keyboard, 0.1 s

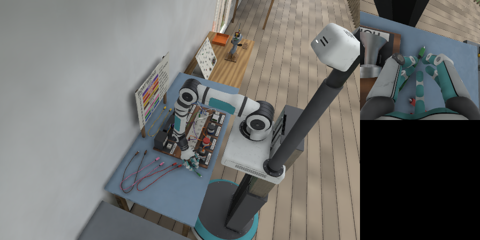R 151 1348 751, 44 76 -47, -85 20 -48, 27, tips 0 -21 147, 20 -7 147, 12 17 147, -13 17 146, -21 -7 147. Base. Camera 2196, 3 76 65, 100 -4 0

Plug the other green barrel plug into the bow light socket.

> d7 f2 s7 q1 z3 thumb 0 -2 0 index 2 0 0 middle 1 2 0 ring -1 2 0 little -2 0 0
